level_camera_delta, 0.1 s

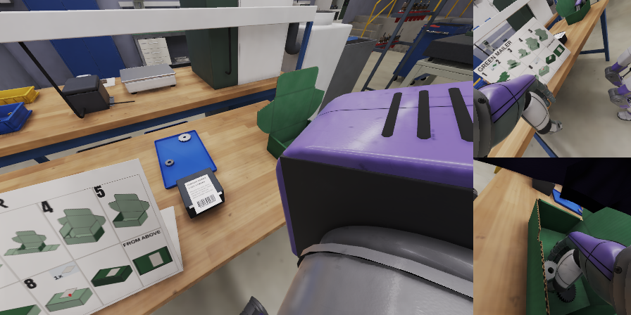R 321 463 514, 1 100 0, -100 1 0, 43, tips 15 15 124, 24 72 125, 6 73 125, -10 43 56. L -356 351 -267, 0 100 0, -9 0 -100, 42, tips 15 -18 124, 21 -75 125, 4 -75 126, -13 -76 122. Base. Head -50 45. Camera 485, 0 71 71, 100 0 0

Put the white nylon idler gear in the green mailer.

R500503500500500500501t500499500i500502500m500501500r500500500 L500500500t500500500i500501500m500501500r500501500 B500500500 E501500
